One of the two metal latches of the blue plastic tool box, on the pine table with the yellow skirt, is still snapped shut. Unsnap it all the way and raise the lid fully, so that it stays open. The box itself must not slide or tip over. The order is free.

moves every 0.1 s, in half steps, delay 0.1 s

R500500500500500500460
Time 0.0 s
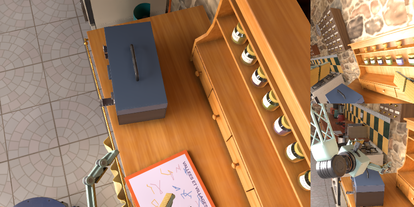C568 R504702287550510586576542450176e412587229

R495506509497500503460
R484512524495500509460
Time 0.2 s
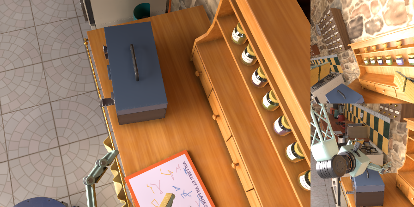C568 R504702287550510586576542450175e412587229

R472522547491498516460
R461532565486498522460
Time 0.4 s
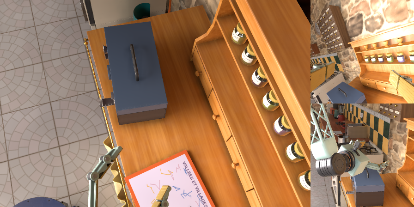C568 R502704290550514586574544450149e411586231

R454540579480496525460
R447544587478496528460
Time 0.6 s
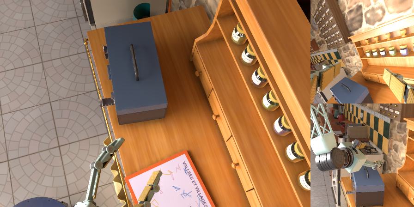C568 R498708298547522585571548448120e406585235

R446546588476496527460
R450544584476496524461
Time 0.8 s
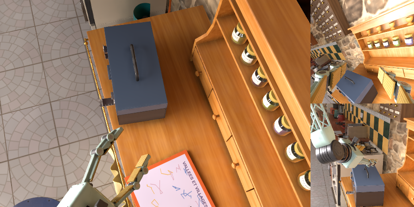C568 R493713307543533584567551445091e400582241

R451542579476496521500
R453540576477496520500
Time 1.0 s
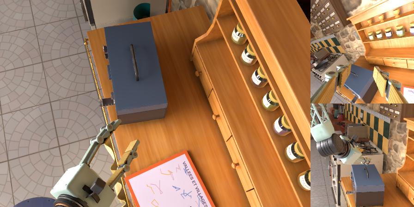C568 R489716314540541582564552443070e394580246

R456540576478496518500
R458540575480498517500
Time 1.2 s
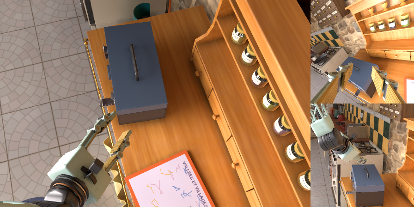C568 R483722324535552578560551439060e390579250

R459538573481498512500
R460536572481498510500
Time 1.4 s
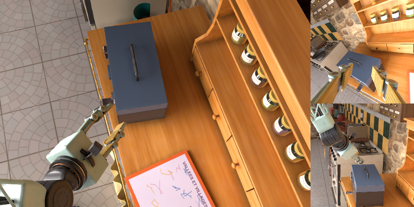C568 R478726332532559574557550435060e387579254

R463536569482498511500
R464538570482498511500
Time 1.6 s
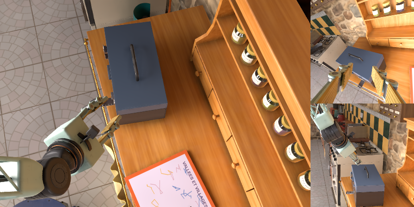C568 R474730340529565570556547432060e385579258

R464538570482500508500
R464538570482500505500
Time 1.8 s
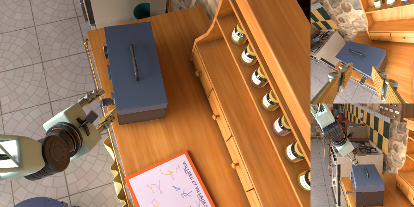C568 R471734347527571565554545429060e385579261

R463536572483502504500
R467536573485502502500
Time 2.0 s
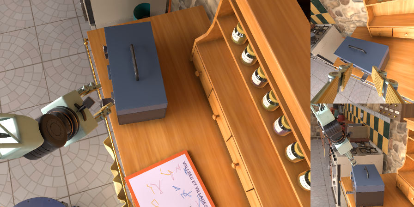C568 R467738355526576560553541426060e385579266

R467540573485502502500
R467540573486504501500
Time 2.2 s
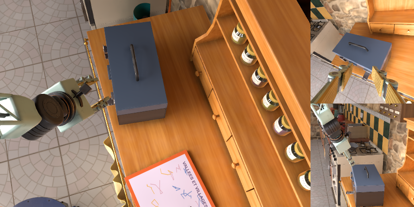C568 R463742363526580555552536422060e385580271

R467540573484504499500
R467538570486504498500
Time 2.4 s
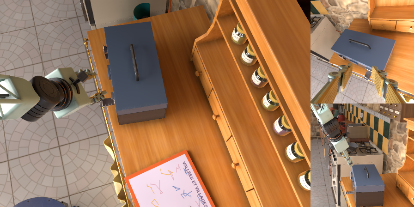C568 R460747370527583549550532419060e386581278

R480526552491504498500
R488514529496502499500
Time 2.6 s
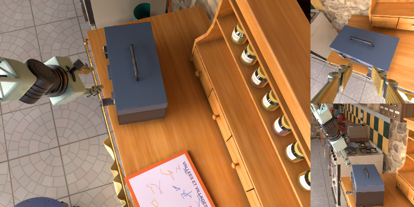C568 R457751378529585544549526417060e387583286

R494504516
R495506517500500500500
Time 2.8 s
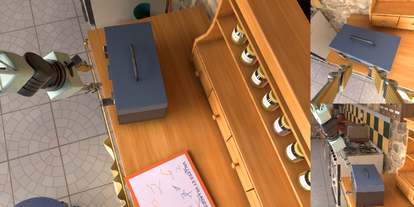C568 R456752380530586542548525416060e387584290

R495508517499502499500
R493508517496502499500
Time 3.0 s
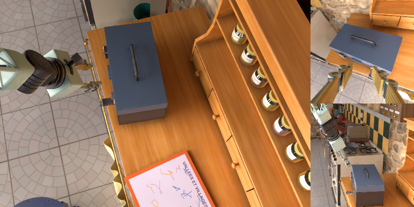C568 R455753382530586542548524416060e387585291

R493508517
R494508519499502499500
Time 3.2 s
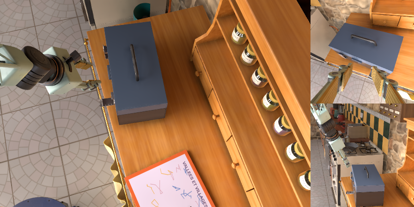C568 R454754383531586540547523415060e387585293

R494508519497502497500
R494510519
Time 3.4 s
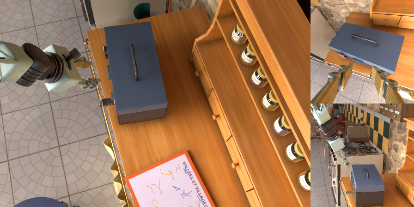C568 R454755385531587539547522414060e387586295

R494508519499502499500
R493508517497502497500
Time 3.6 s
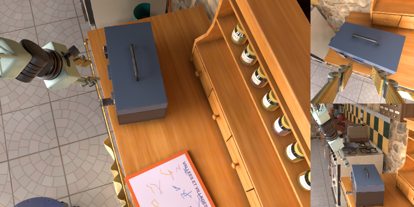C568 R453756387532587538546520414060e387587298

R485520538495506493500
R478538566491510489500
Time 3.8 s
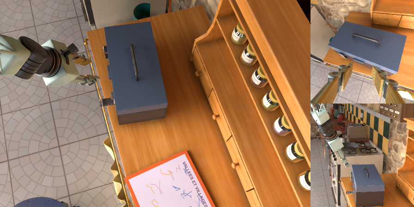C568 R452757389534587536546519413060e387588300

R473550591488512487500
R469558598489516482500
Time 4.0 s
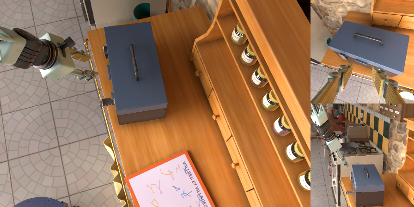C568 R450762398538587531543513411060e386591308

R472558601493518478500
R474558605496518475500
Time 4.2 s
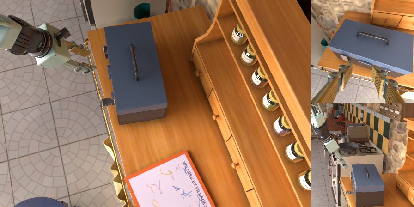C568 R447767405543586526539508408060e385596322

R479556599499518475500
R484552590503518476500
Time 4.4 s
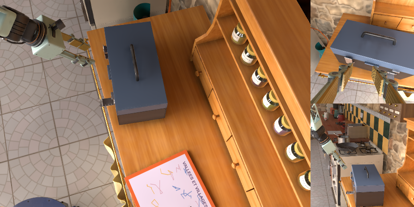C568 R444775419554582519531501405060e381605337

R488552583506516476500
R494540564506512478500
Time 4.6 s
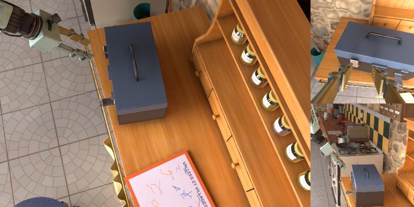C568 R443781428562577515524499403060e377614350

R497528546506508484500
R500514524505504491500
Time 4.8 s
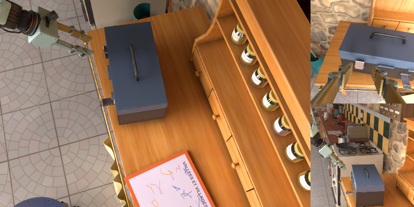C568 R442785434568573512520499402060e374622360

hold
hold
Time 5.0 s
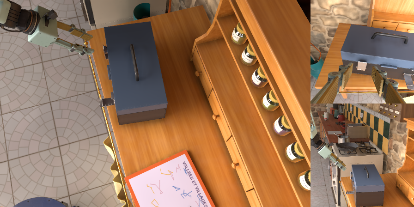C568 R442786436570571512518499402060e373626364

hold
R516514503
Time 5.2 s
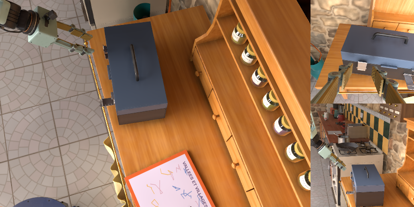C568 R442786436570571513518500402060e373626364

R533530505
R546546509
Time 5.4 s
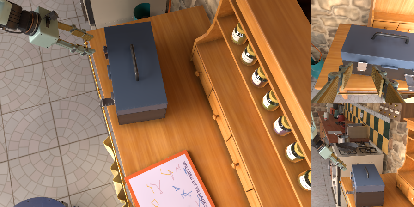C568 R444788436570571513518500402060e373626364

R546548509
R537540506
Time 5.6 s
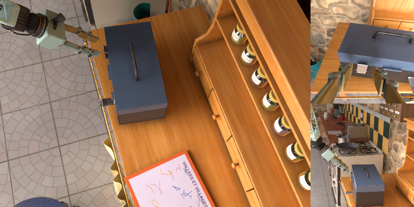C568 R448791437570571513518500402060e377630367

R529526504501498499466
R516512503
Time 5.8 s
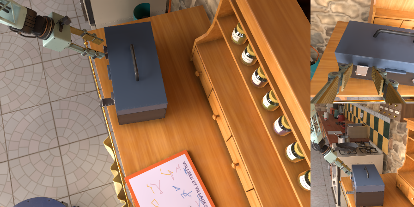C568 R453797438570571513518500402060e380634370

R506506502
hold
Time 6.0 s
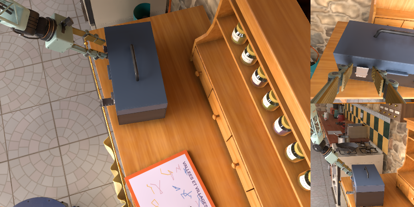C568 R454798438570570513519500402056e382635371

hold
hold
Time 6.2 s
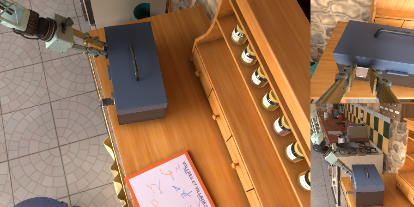C568 R454798438570570513519500402035e382636371

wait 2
R500504500
R497508500
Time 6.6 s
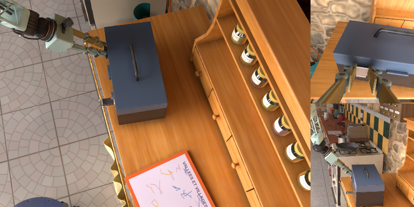C568 R454798438570570513519500402035e382636371

R494512500
R490514499
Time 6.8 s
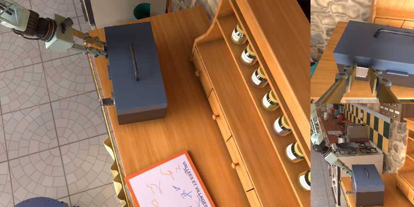C568 R454798438570570514519500402035e382636371

R484516497
R481516497
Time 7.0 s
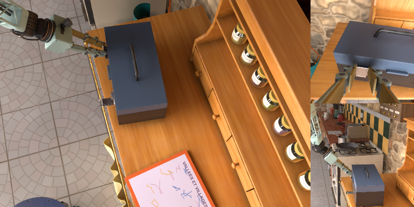C568 R453798438571569514519500402036e381636372

R479516497
R474520496
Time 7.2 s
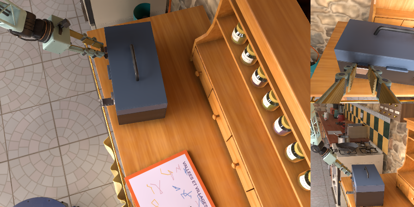C568 R451799438571569513518500402036e380636372

R473526495
R473532495
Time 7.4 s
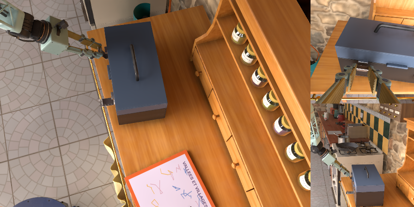C568 R449801437571570513518500402036e378637373

R477538496
R484540497
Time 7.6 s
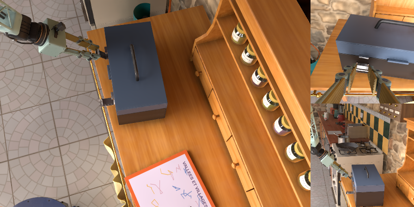C568 R446804437571570514519500402036e377639374

R491540498
R496536499
